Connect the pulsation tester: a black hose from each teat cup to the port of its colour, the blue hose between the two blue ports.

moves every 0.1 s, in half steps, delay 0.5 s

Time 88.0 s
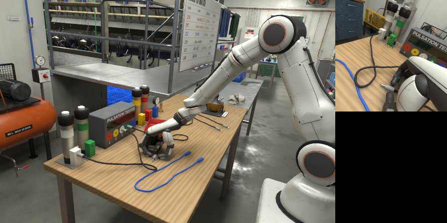C520 R493636462494597477403499524009t525545654i525589656m509562605r486557593l470556584e578500421

Rt499503500i500495500
Ri500495500
Rt499502500i500495500
Rt500498500i500499500
Rt501507497i502493496m500500499r500500499l500500499
Rt502518492i503483490m500500495r500500496l500500496
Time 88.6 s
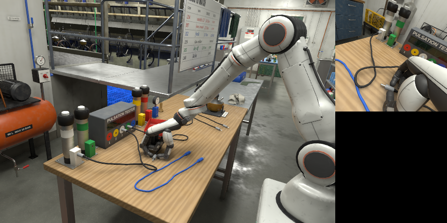C520 R493636462493597477403499525003t525549654i526584657m509562605r486557593l470556584e578500421

Rt503527485i505475483l501500496
R501494497i505476484m500500495r500500496l501501496
R502480499t504527486i506475485m500500496r500500496l501501496
R502462499t504524488i505478487m500500496r500500496
R502444499t503520490i503481490m500500496r500501496l500501497
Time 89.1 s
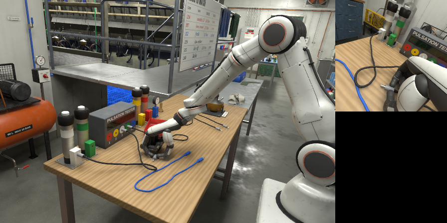C520 R493636462493597477403499525000t525551653i526580656m509562604r486557593l470556584e578500421

R502430499t502516492i503485492m500500496r500501496l500501497
R502418499t502514493i502487493m500500496r499501496l500501497
R504424498t503517491i502484490m500500496r499501496l500501497
R502444499t504520489i504481489m500501496l500501497
R502468499t504523488i505479487r500502498l500501498
